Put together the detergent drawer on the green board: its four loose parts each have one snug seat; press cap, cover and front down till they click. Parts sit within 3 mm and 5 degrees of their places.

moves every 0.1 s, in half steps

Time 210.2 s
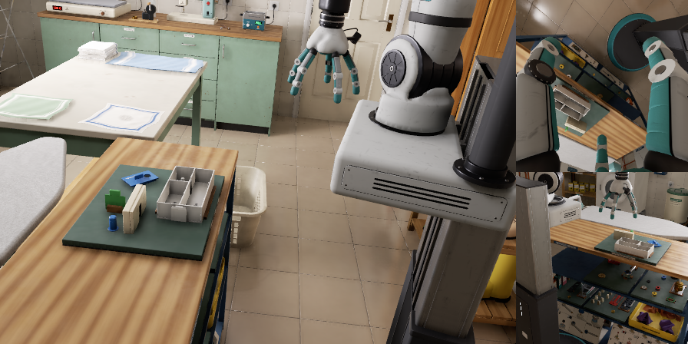C527 R545578535500600500471500404158t500410647i585472647m553573647r447573647l415472647e577456460

hold
B504497500
B512491500
B518486500
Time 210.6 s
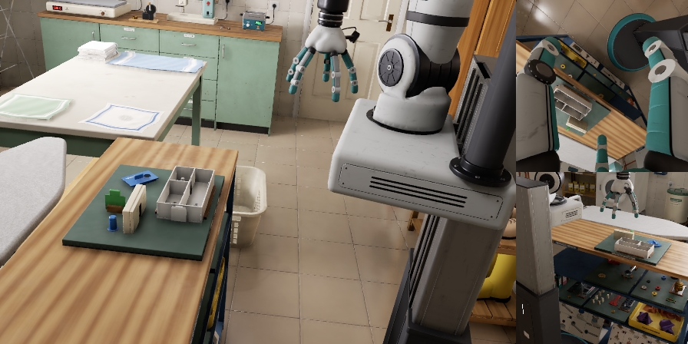C527 R543578538500600500471500404158t500410647i585472647m553573647r447573647l415472647e576456462

B516487500
hold
hold
hold
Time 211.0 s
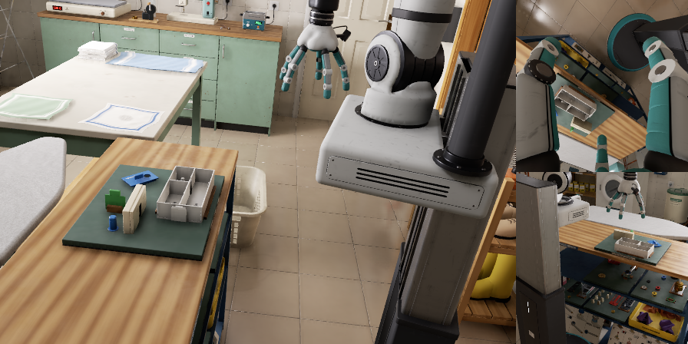C527 R541579542500600500471500404158t500410647i585472647m553573647r447573647l415472647e573456466

Ri501500500l499500500 B500500500
Ri506498497l494498497
Ri515495492l485495492
Ri518494489l482494489
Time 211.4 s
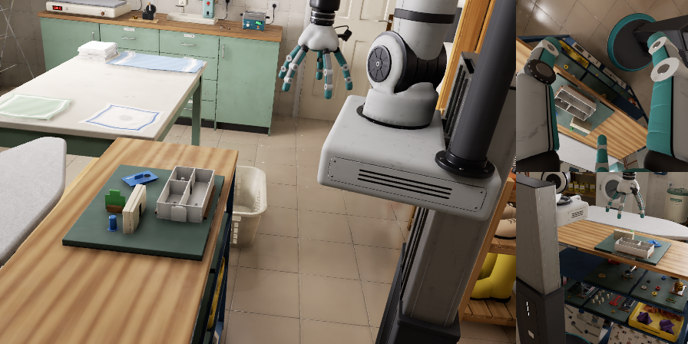C527 R540579542500600500471500404158t500410647i594469643m553573647r447573647l406469643e573456466

hold
Ri515495489l485495489
R500500500i511496491l489496491
Ri507498494l493498494
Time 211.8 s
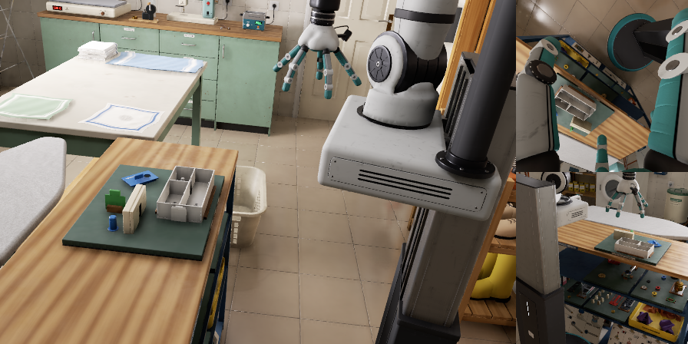C527 R540579542500600500471500404158t500410647i612464630m553573647r447573647l388464630e573456467

Ri502499498l498499498
R493502498t500502500m499498500r501498500
R473510488500498500500t500506500m497495500r503495500
R449522478500496500500t500509500m495493500r505493500
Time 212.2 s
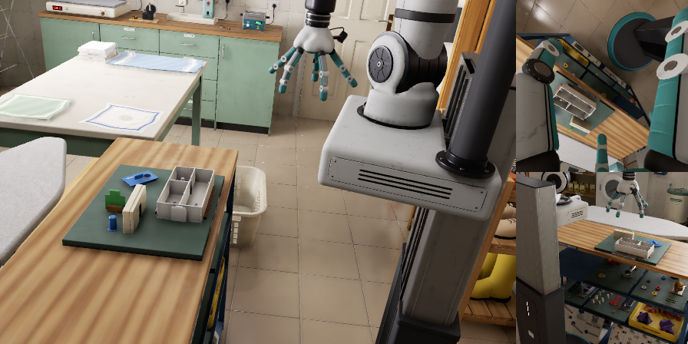C527 R536580540500600500472500404156t500414647i611463630m551569647r449569647l389463630e572456468

R425532469500496500500t500511500m494492500r506492500
R412536461500496500500t500510500m494492500r506492500
R408538460501494502500t500507500i501500499m493491500r507491500l499500499
R408538460499494503500t500505500m494491500r506491500
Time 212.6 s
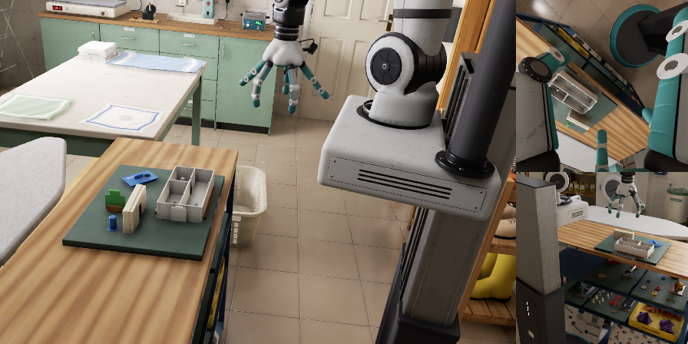C527 R517589532501600500476501403131t500426647i612463630m543559647r457559647l388463630e566456474

R408538460499494503500t500505500m494491500r506491500
R406540460t500506500m494491500r506491500
R406540460501496502500t500507500m493491500r507491500
R408538460501494502500t500508500m493491500r507491500
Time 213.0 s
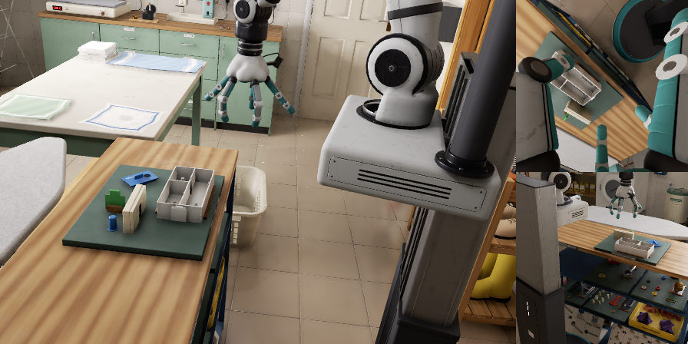C527 R496598523501600501479501402109t500433647i611464631m536549647r464549647l389464631e553459481

R408538460499494503500t500508500m493491500r507491500
R408538460499494503500t500508500m493491500r507491500
R408538460499494503500t500508500m493491500r507491500
R408538460499494503500t500508500m493490500r507490500
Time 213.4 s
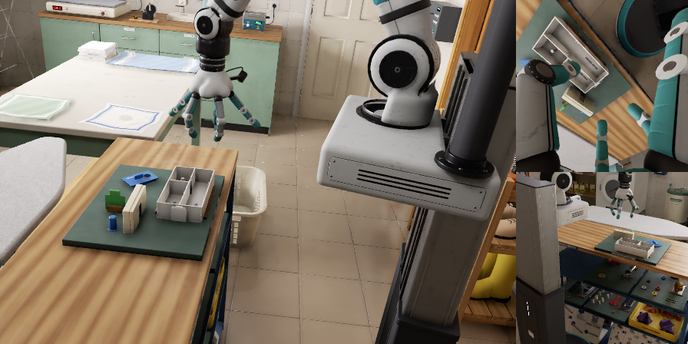C527 R475606513501600500484500401085t500443647i611464631m528538647r472538647l389464631e537466485

R410538459t500509500m493490500r507490500
R410538459501496502500t500510500m493490500r507490500
R408536462501494502500t500511500m493490500r507490500
R408536462499494503500t500511500m493490500r507490500
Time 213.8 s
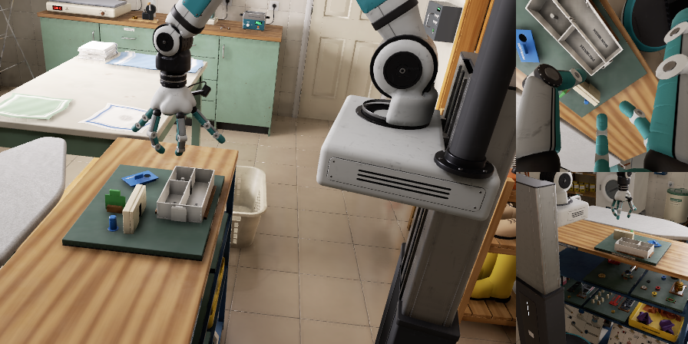C527 R454615504501600501488501401059t500455647i611464631m520527647r480527647l389464631e520475484

R408538460499494503500t500511499m493490499r507490499
R410540461501494502500t500511499
R413544462501494502500t500512500m496495500r504495500
R418550467499496503500t500512500m497496500r503496500
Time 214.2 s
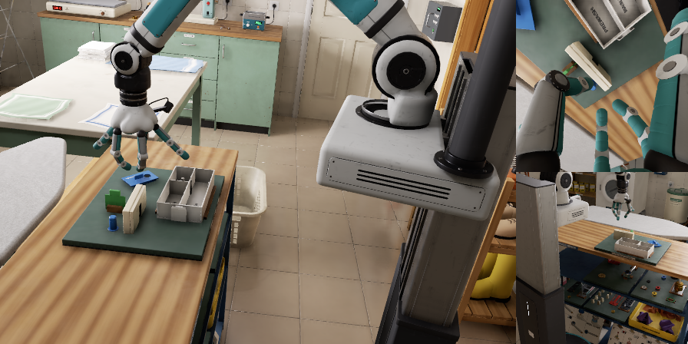C527 R434625495501600501492501400036t500469647i611464631m514519647r486519647l389464631e506488481

R430562472499496503500t500511500
R445572478t500502499m498498499r502498499
R461580483501498502500t500511495i500500499m493490495r507490495l500500499
R474580491t500502500i502500498m499500500r501500500l498500498
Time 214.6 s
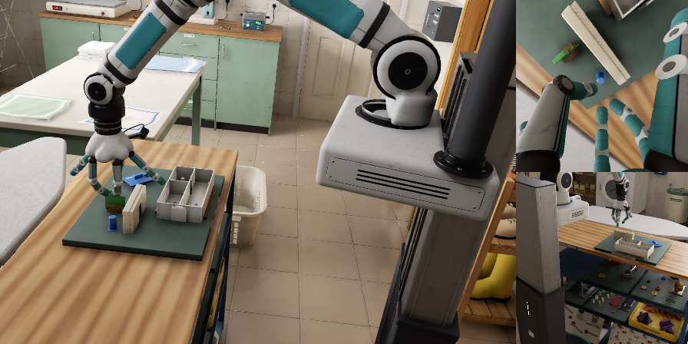C527 R422642490501600501494501400020t500479644i610464632m510513645r490513645l390464632e494505479

R489570497t500502501m501501501r499501501
R498550501t500499503
R503524501t500509496i502499498m496493496r505493496l498499498
Rt500501500i502499498m501501500r499501500l498499498
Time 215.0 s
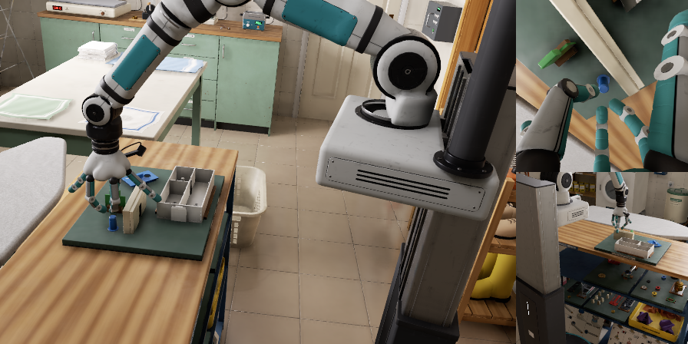C527 R421651489501600501494501400017t500483645i609465633m510513645r491513645l391465633e490514479

R503498501499500503500
Ri504499496l496499496
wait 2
Ri502499498l498499498
R505496503
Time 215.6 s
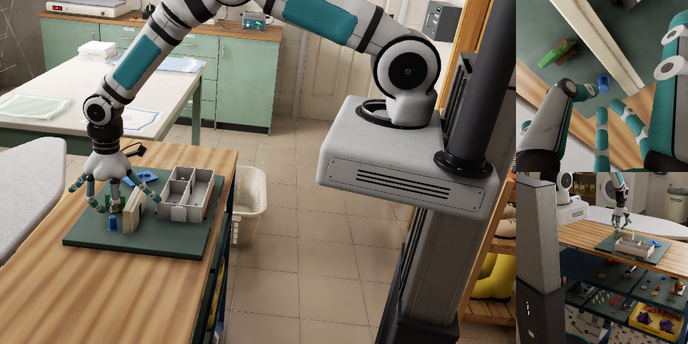C527 R421651489500600500494500400025t500479646i609465632m512516646r488516646l391465632e490514479

R505494503
R503496503i504499496l496499496
hold
hold
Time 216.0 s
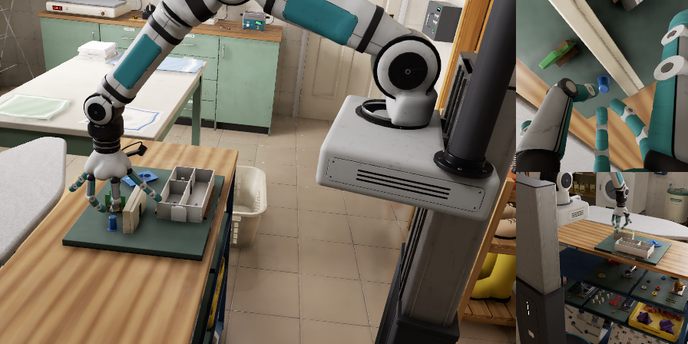C527 R421651490500600500494500400025t500479646i609465632m512516646r488516646l391465632e490514479

R505516503i502499498l498499498
R509534501500498500500t500501500i503499497m499500500r501499500l497499497
R507538502t500504500m497497500r502497500
R503528501500500500500
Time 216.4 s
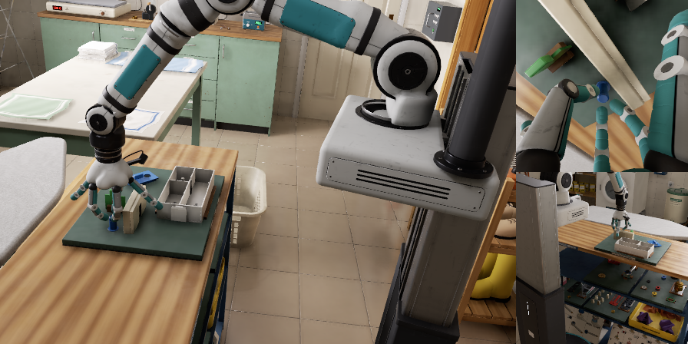C527 R422658490500600500495500400021t500481646i609465633m511515646r489515646l391465633e489518480

R504516501t500504500m498496500r503497500
Rt500504500m498496500r503496500
Rt500504500m498496500
Rt500499500m499500500r501498500
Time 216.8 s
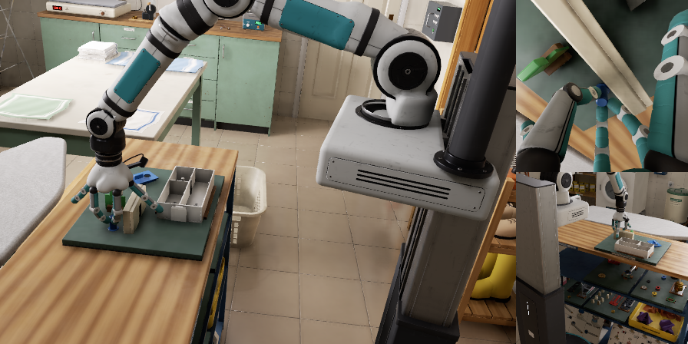C527 R422659490500600500495500400015t500485647i609465633m509512647r491513647l391465633e488520480

Rt500503498m498498498r501498498
Rt500506496i500500499m496496496r503495496l500500499
Rt500508495i497501503m496495496r504495496l503501503
Rt500508496i495502504l505502504
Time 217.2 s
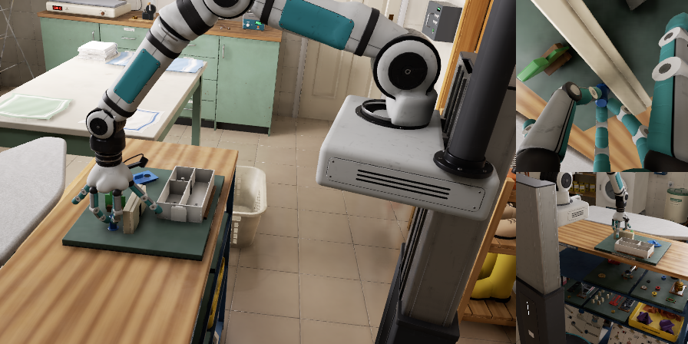C527 R422659490500600500495500400014t500485646i606466635m509512646r491512646l394466635e488520480

R503494501t500507497i495501504l505501504
R503474501i495501503l505501503
R503448503i495501504l505501504
R509420514500498500500
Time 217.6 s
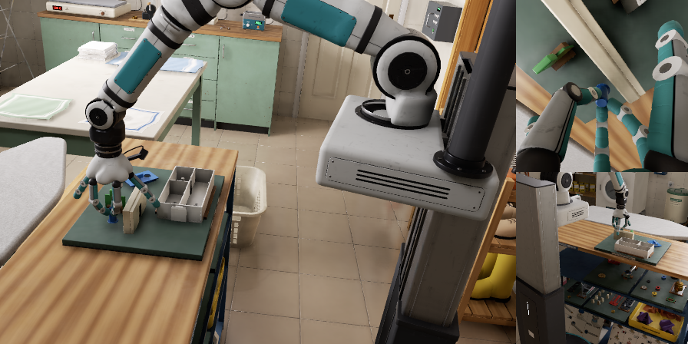C527 R422652490500600500495500400014t500485646i601467639m509512646r491512646l399467639e490515479

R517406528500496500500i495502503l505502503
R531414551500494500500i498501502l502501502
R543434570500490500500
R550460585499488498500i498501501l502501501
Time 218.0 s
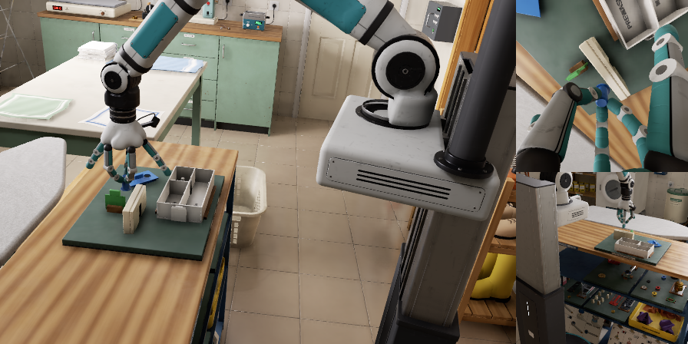C527 R429635503499600500501500400014t500485646i598468641m509512646r491512646l402468641e498500484

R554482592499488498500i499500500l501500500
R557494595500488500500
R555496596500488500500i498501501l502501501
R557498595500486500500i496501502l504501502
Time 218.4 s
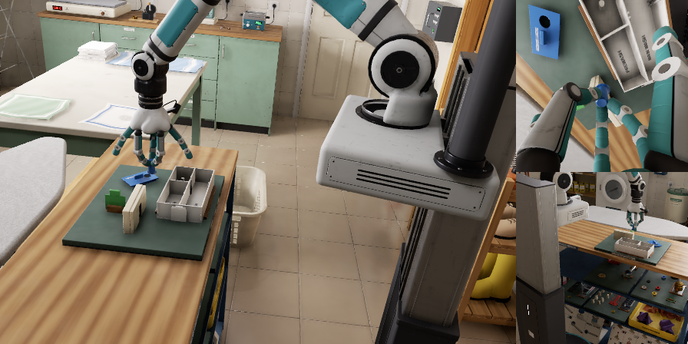C527 R441634524500600500511500401014t500485646i596469642m509512646r491512646l404469642e504496495

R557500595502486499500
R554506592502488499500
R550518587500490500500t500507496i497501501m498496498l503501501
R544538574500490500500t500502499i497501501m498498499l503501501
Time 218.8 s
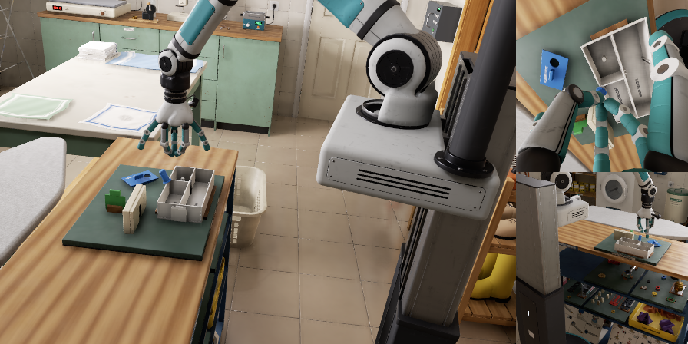C527 R452637544500600500520500402004t500492643i591470644m507508644r493508644l409470644e509497506

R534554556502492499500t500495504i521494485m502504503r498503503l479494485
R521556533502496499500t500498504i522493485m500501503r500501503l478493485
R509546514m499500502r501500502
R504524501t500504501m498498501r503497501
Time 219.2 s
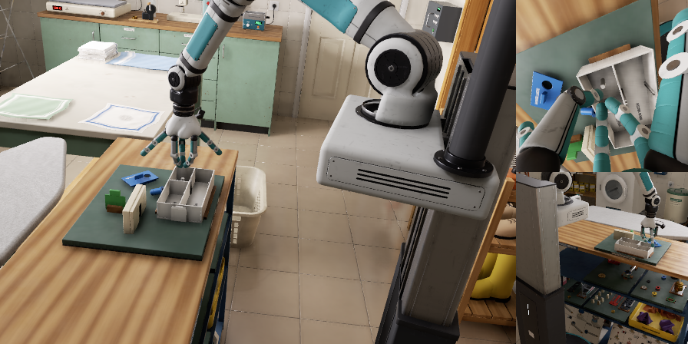C527 R456649550500600500523500403007t500489647i612464630m507509647r493510647l388464630e508506513

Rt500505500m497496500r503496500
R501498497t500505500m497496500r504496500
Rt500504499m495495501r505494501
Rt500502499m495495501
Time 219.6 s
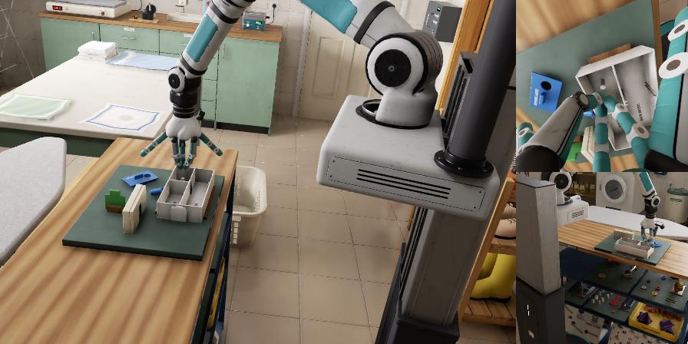C527 R456649550500600500523500403001t500494647i612463630m507507649r494507650l388463630e508506513

Rt500504498m496497497r504496496
Rt500493503i497501503m502505500r498505499l503501503
Rt500468508i489504509m515524505r484525505l511504509
Rt500436506i483505512m535552503r469546505l517505512
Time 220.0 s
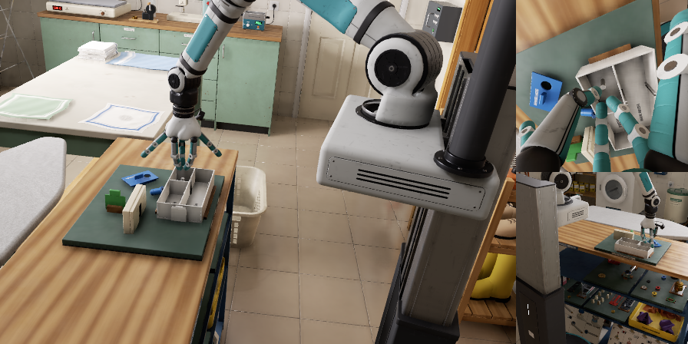C527 R456649550500600500523500403028t500477653i607465635m513517652r487517652l393465635e508506513

Rt500431499i478507514m538555500r460556500l522507514
Rt500448494i482506510m534547493l518506510
Rt500473493
Rt500487495m510514494r489515493
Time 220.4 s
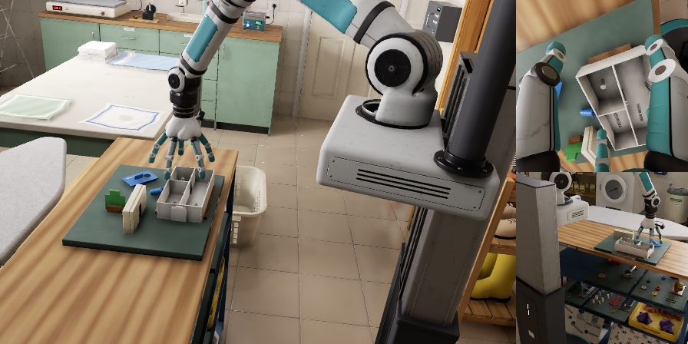C527 R455649550500600500523500403152t500414649i587472646m550569649r453565651l413472646e508506513

Rt500493497
hold
hold
R492492494t500504500i498501500m499499500r500499500l502501500
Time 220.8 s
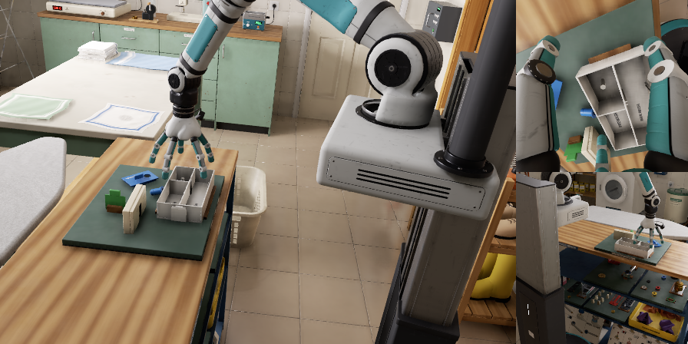C527 R455649550500600500523500403158t500409646i586472647m553573647r447572647l414472647e508506513

R483486486t500508500i495502500m497496500r503496500l505502500
R478484484t500511500i492503500m495493500r505493500l508503500
R478486484t500511500i490503500m494492500r506492500l510503500
R476488484t500509500i490503500m494491500r506492500l510503500
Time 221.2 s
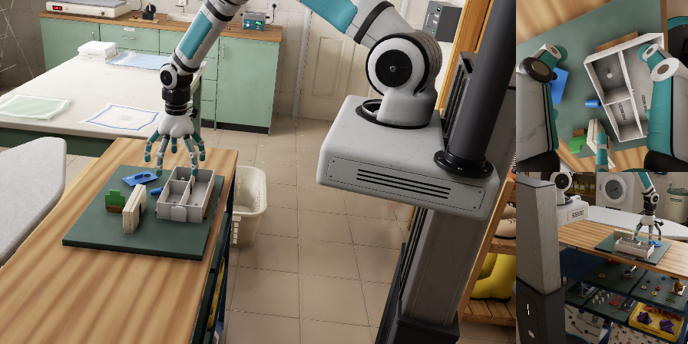C527 R450646547500600500523500403143t500422647i576476647m547565647r453564647l424476647e506506510

R474490485t500507500i490503500m494491500r507491500l510503500
R476494484499500498500t500505500i490503500m494491500r507491500l510503500
R478498484t500505500i490503500m493491500r507491500l510503500
R476498484500498500500t500505500i490503500m493491500r506491500l510503500
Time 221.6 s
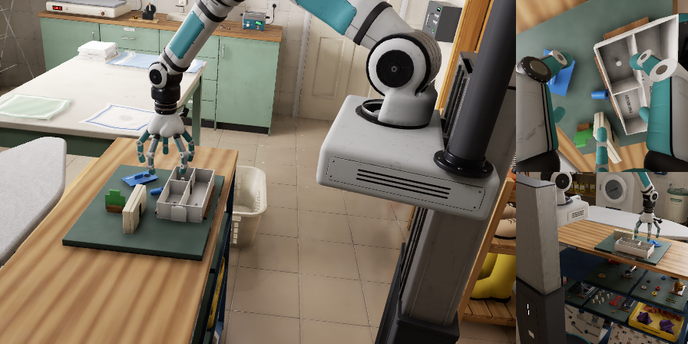C527 R444645543501600500523500403121t500429647i564479647m539554647r461554647l436479647e504507508

R476498483t500507500i490503500m493491500r506491500l510503500
R476498484499500498500t500508500i490503500m493491500r507491500l510503500
R476498484t500508500i490503500m493491500r507491500l510503500
R476498483t500508500i489503500m493490500r507491500l511503500
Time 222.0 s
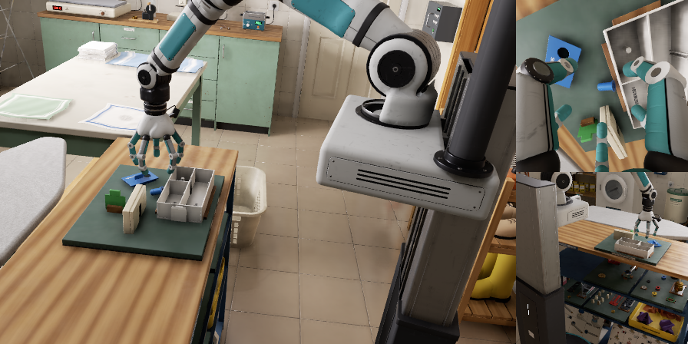C527 R438645540502600500523499403097t500438647i553483647m532544647r468544647l447483647e501510506

R476500483500498500500t500508500i489504500m493490500r507490500l511504500
R476502484499498498500t500508500i489504500m493490500r507490500l511504500
R477506486t500509500i489504500m493490500r507490500l512504500
R484514488t500510500i488504500m493491500r507491500l512504500
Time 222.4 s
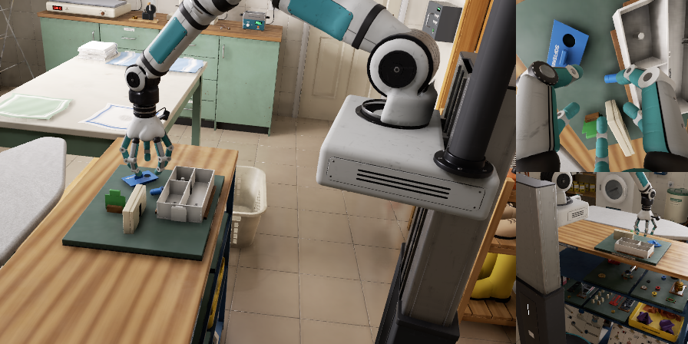C527 R433646536503600500524499403072t500448647i540487647m523533647r476533647l460487647e498513503

R489522493t500511500i494502500m497495500r503495500l506502500
R495526497t500512500i494502500m497496500r503496500l506502500
R501528497t500512499i496501499l503501499
R502528499t500502500i495502499m497496499r503496499l505502499
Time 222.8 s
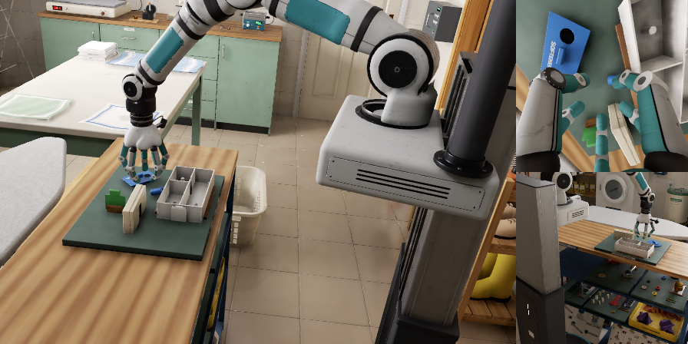C527 R432653535503600500524499403055t500462647i533489647m520528647r480528647l467489647e496519503

R503530501t500504498i491503497m495493497r505493497l509503497
R503528501t500502500i499500500m500500499r500500499l501500500
R502524499t500502500i499500500m500500499r500500499l501500500
R502514499t500504499i497501499m499498499r502498499l503501499
